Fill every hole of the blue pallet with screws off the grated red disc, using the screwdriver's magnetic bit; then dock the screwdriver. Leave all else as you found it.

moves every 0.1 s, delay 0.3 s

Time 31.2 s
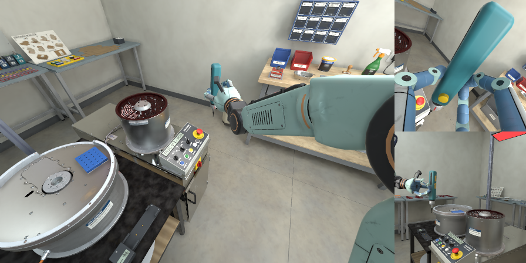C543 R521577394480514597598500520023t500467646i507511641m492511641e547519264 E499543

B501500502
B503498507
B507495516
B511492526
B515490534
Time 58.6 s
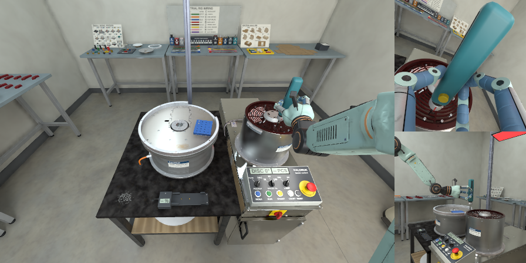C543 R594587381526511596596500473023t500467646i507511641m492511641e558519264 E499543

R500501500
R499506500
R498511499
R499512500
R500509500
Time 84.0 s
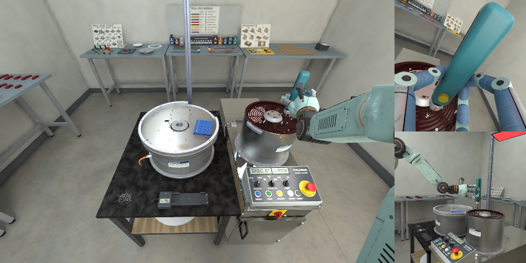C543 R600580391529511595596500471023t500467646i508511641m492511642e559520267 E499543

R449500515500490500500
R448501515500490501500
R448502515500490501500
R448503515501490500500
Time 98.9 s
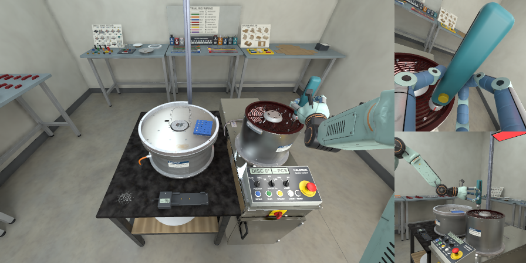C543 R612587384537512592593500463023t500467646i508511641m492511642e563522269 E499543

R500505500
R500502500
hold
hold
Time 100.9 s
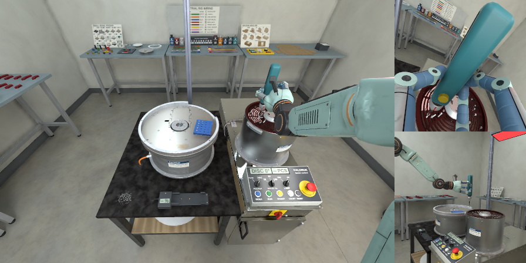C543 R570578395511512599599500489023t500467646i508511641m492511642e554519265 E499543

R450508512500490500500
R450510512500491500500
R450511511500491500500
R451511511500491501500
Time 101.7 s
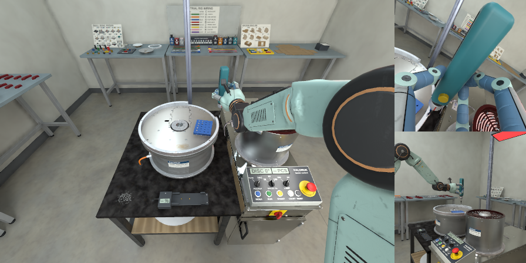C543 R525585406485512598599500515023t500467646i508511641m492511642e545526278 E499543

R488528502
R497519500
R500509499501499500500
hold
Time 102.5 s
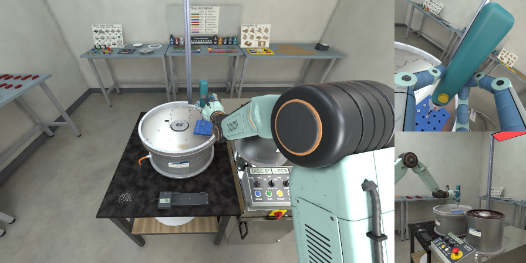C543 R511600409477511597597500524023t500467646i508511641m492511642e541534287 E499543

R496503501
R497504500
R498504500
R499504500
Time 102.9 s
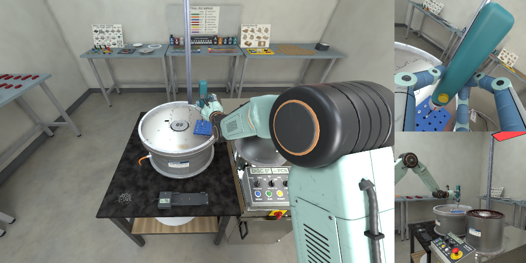C543 R510600409477511597597500524023t500467646i508511641m492511642e540534288 E499543

R500506500
R501507499
R501506499
R500504500
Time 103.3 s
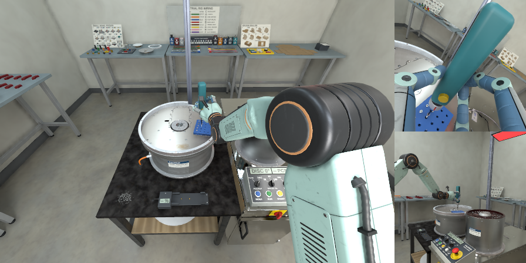C543 R509603409477512597597500524023t500467646i508511641m492511642e540536289 E499543

R502503500
R504501500
R507500500
R508500500
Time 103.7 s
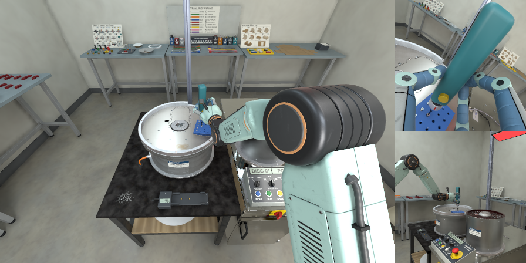C543 R510605409477511597597500524023t500467646i508511641m492511642e540537290 E499543

R510498501
R510495501
R511487502500501501500
R512478503499502500500
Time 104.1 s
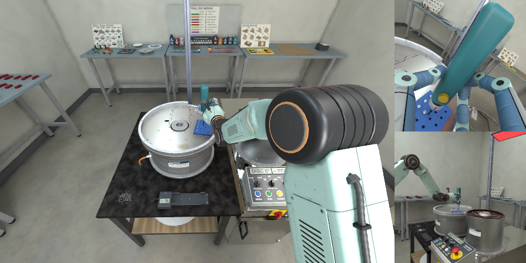C543 R513605410477511597597500524023t500467646i508511641m492511642e541536290 E499543

R518468505500504500500
R525462507500505500500
R533466510500506500500
R540474513500507500500
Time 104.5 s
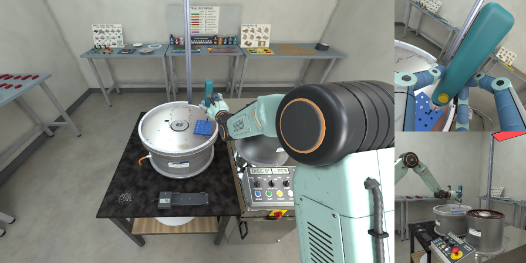C543 R519596411480512597598500521023t500467646i508511641m492511642e544533286 E499543

R543480514500508500500
R545483514500508500500
R546486514501508500500
R547488515501508500500
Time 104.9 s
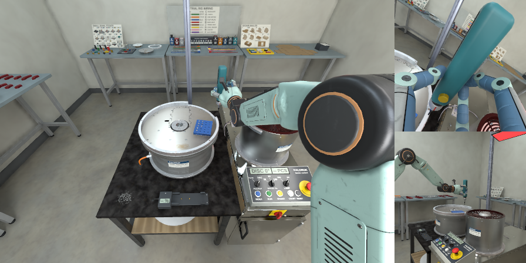C543 R536584416489512599599500511023t500467646i508511641m492511642e548529283 E499543

R547491515500508500500
R547492514500508500500
R547495514500508501500
R547496515500508501500
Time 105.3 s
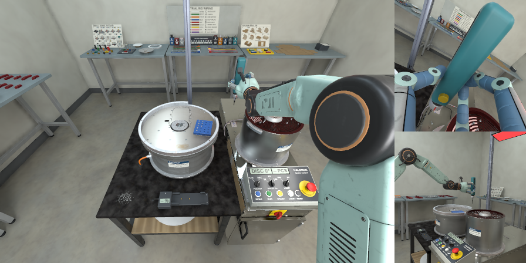C543 R556579423501512599600500499023t500467646i508511641m492511642e553531285 E499543

R548498515501508500500
R548499515501507499500
R548500515500507500500
R545502514500507500500
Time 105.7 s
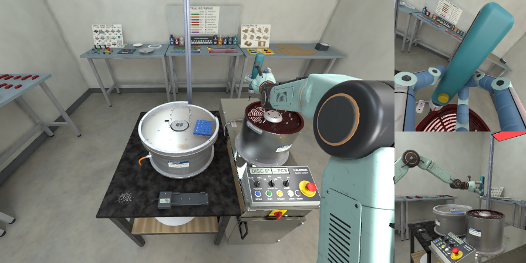C543 R578578429512512599599500488023t500467646i508511641m492511642e558535290 E499543

R537511511500505500500
R527520508500504500500
R514521504
R504516501
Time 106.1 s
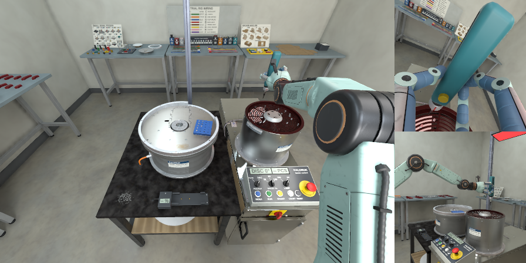C543 R597580435521512597598500479023t500467646i508511641m492511642e565542296 E499543

R500508499
R499502499
hold
hold
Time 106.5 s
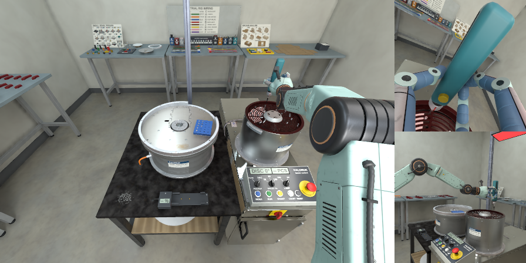C543 R601587436523512597597500477023t500467646i508511641m492511642e567546299 E499543

R503499494500501500500
R507499487
R512499478501502500500
R515500473500503500500
R513499478500503500500
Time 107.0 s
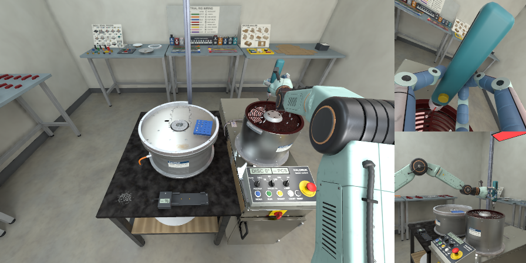C543 R602587434524512596597500476023t500467646i508511641m492511642e567544297 E499543

R509499485500502500500
R504500493
hold
hold
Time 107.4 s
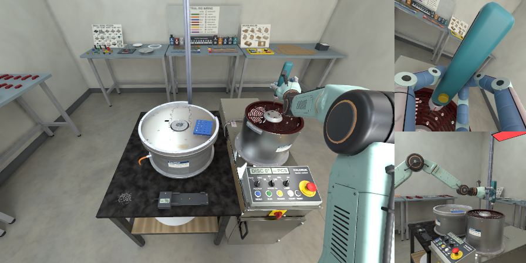C543 R607587425527511596596500473023t500467646i508511641m492511642e567539292 E499543

R500506500
R500511500
R500511500
R500508500
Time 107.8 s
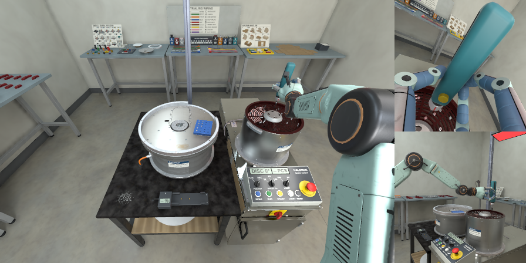C543 R608587424527511595596500472023t500467646i508511641m492511642e567539292 E499543

R500506500
hold
R500501500
hold
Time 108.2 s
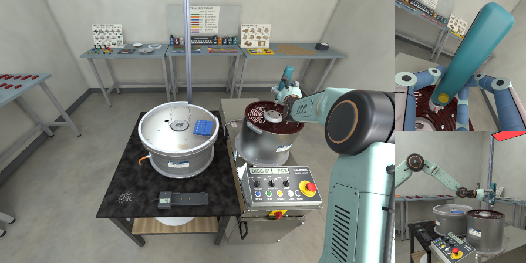C543 R608592424528512595596500472023t500467646i508511641m492511642e568541294 E499543

R500498500
R500493500
R500482500
R497473499
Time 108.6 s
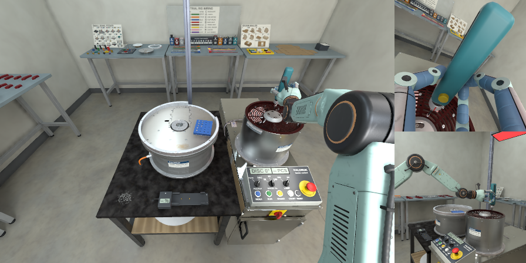C543 R608592424528511595596500472023t500467646i508511641m492511642e568541294 E499543

R487470496500499500500
R474471494500497500500
R461481492500494500500
R454493490500493500500
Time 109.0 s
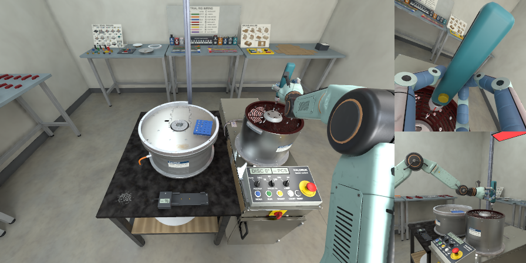C543 R607584424527512595596500472023t500467646i508511641m492511642e566537290 E499543

R451499490501493500500
R451499490501493500500
R450500490500492500500
R450500489500492500500
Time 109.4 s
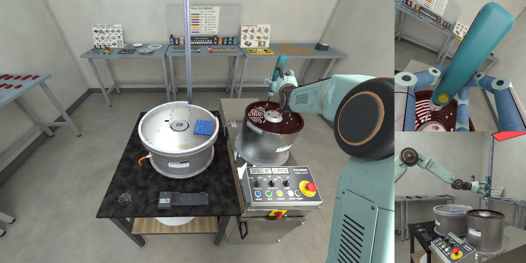C543 R589578420519512597598500481023t500467646i508511641m492511642e560530284 E499543

R450501489500492500500
R451502490500492500500
R451505490500491501500
R451506490500491501500
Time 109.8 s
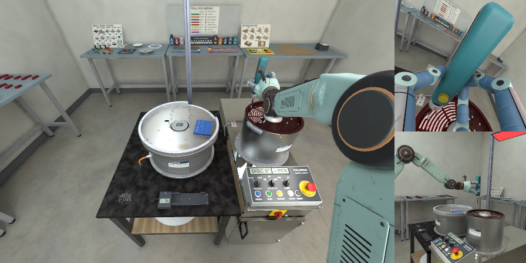C543 R567578415508511599600500492023t500467646i508511641m492511642e554527279 E499543

R452508490500491500500
R452509490500491500500
R452511490500492500500
R452512490500492500500
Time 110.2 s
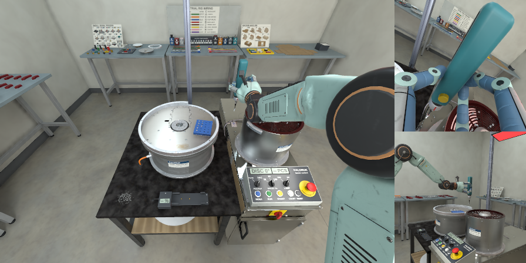C543 R545580411496511599600500504023t500467646i508511641m492511642e550526277 E499543

R452514490500491500500
R455516491500491500500
R465524493500493500500
R478530495500496500500
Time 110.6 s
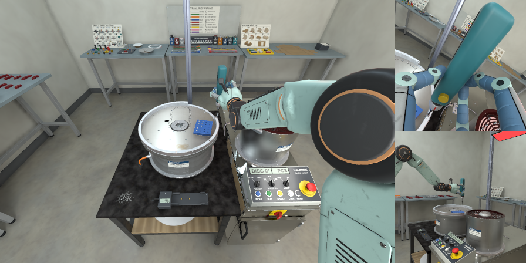C543 R524585407484511598599500516023t500467646i508511641m492511642e545527278 E499543

R490526497
R497517499
R500509499
hold
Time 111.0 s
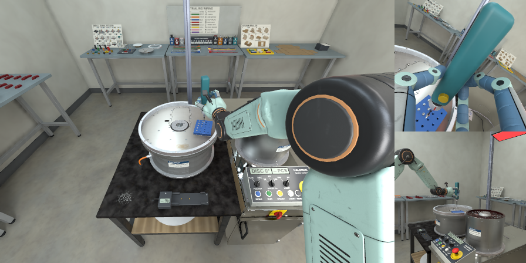C543 R511596404476511596597499524023t500467646i508511641m492511642e541531284 E499543

hold
hold
R497500501
R494501502
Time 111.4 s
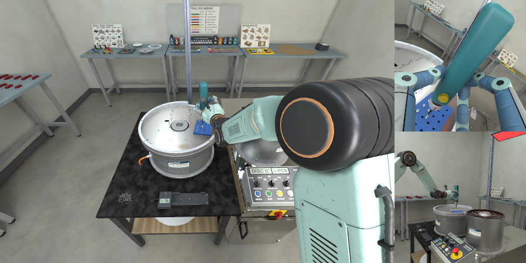C543 R510600404476511596597500524023t500467646i508511641m492511642e541532285 E499543

R495503501
R497503500
R499504500
R500504500
R500506500
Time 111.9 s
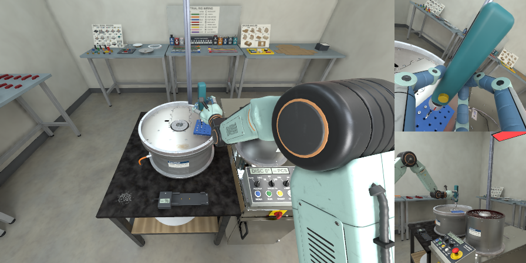C543 R509601405476511596597499524023t500467646i508511641m492511642e540533286 E499543

R500507500
R500506500
R501505500
R502502500
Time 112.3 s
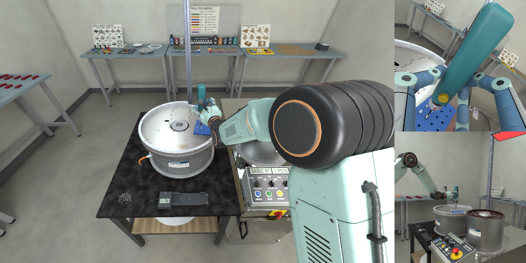C543 R508603405476511596597500524023t500467646i508511641m492511642e540534288 E499543

R504500500
R507500500
R509500500
R509498500
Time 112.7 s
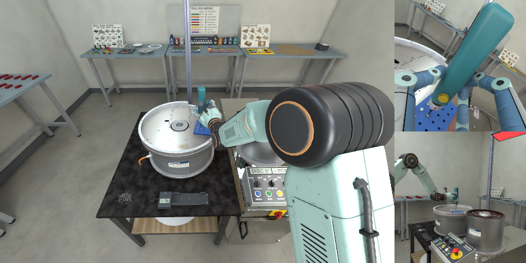C543 R509605405476511596597500524023t500467646i508511641m492511642e540535288 E499543

R510495501
R511487501
R513477502500502501500
R518468504500504500500
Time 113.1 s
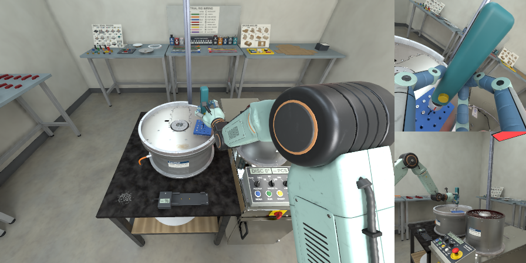C543 R512605405476511596597499524023t500467646i508511641m492511642e542534288 E499543

R525463506500505500500
R534466507500506500500
R541474508500507500500
R545480510500508500500
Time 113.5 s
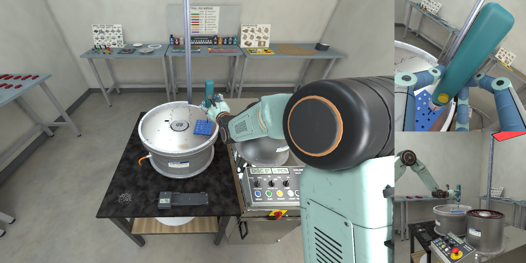C543 R520594407480511597598500521023t500467646i508511641m492511642e545529282 E499543

R547484511500509500500
R548486510500509500500
R548488510500509501500
R548490510500509501500
